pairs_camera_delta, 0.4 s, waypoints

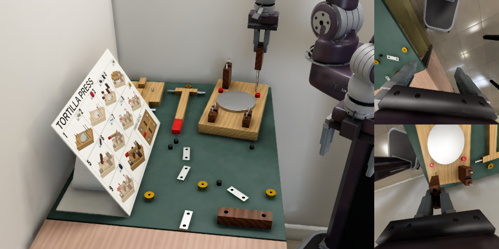R 251 -262 1363, 1 83 56, -96 -14 22, 21. L 347 74 864, 1 83 56, 73 38 -57, 94. Base. Camera 1602, -1 -83 -56

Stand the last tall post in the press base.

R: position x=+0 y=+24 z=+16 rotation rx=+0.1 ry=+0.0 rz=+0.0 grip=-21 | L: rotation rx=+0.0 ry=+0.0 rz=+0.0 | base forward=+0 left=+0 turn_left=+0.0
